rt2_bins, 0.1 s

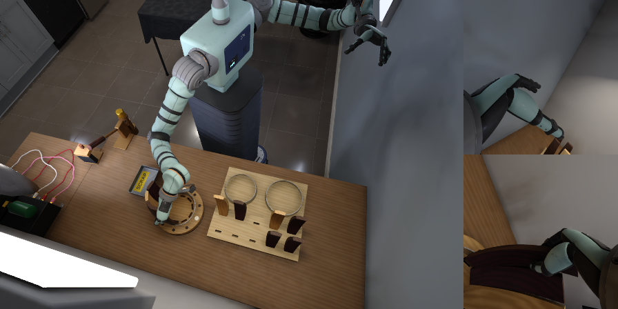R 189 -708 211, -40 -28 -87, 43 -90 9, 7, tips 13 26 104, 17 47 105, 4 46 105. L 540 -20 603, -4 -98 -22, -99 7 -15, 81, tips 13 10 103, 18 -89 104, 3 -89 105. Base. Camera 581 -717 1115, -31 37 -88, 82 57 -5

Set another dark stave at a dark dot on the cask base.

0 128 128 127 128 128 128 255 128 128 128 128 128 128 128 128 128 128 128 128 128 128 128 0 128 128 128 128 128 128 128 128 128 128 128 128
